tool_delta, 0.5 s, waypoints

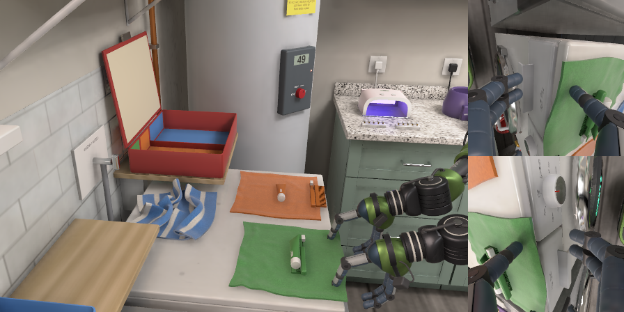R 288 630 841, -53 85 7, 84 53 -11, 62, tips 0 -40 146, 12 39 147, -12 39 147. L 263 629 675, -52 85 7, -84 -53 11, 62, tips 0 41 146, 12 -39 147, -12 -39 146. Base. Camera 628, 0 42 91, 100 -1 0

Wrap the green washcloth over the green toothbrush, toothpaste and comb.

R500498501502501499494t500503500i500497500m500497500 L500500501499500500494t500497500i500503500m500503500 B500500500
